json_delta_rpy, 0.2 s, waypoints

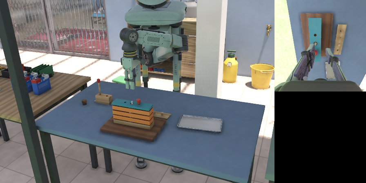R 753 -19 241, 1 0 -100, -97 22 -1, 32. Base. Camera 2087 331 826, -88 -22 -42, -21 98 -6

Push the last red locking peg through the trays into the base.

{"arm": {"position": {"x": -35.4, "y": -38.6, "z": 5.0}, "rotation": {"roll": 0.4, "pitch": 0.3, "yaw": 0.0}}, "base": {"forward": -0.1, "left": -0.2, "turn_left": 0.0}}
